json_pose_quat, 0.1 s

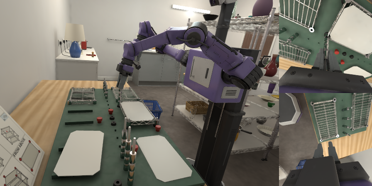R 444 -296 263, 21 0 -98, 98 3 21, 20. L 580 -63 137, 25 7 -97, -28 96 0, 16. Base. Camera 728 832 407, -27 -91 -32, -96 25 10
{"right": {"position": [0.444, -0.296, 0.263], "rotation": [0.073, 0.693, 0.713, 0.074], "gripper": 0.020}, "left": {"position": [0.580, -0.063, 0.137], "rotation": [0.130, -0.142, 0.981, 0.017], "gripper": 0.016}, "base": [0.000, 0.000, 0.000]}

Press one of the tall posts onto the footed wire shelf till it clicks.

{"right": {"position": [0.443, -0.296, 0.263]}, "left": {"position": [0.580, -0.063, 0.133], "gripper": 0.000}}
